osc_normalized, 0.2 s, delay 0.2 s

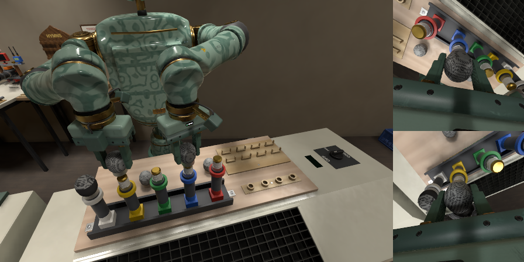R 565 -109 225, -2 -1 -100, 26 97 -1, 44. L 569 60 214, 0 0 -100, 34 -94 0, 45. Base. Camera 903 18 523, -80 17 -58, 23 97 -4

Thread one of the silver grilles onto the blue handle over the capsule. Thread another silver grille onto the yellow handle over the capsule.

[0.005, -0.001, -0.004, 0.009, -0.004, 0.008, 0.37, 0.000, 0.000, 0.000, 0.000, 0.000, 0.000, 0.35, 0.000, 0.000, 0.000]
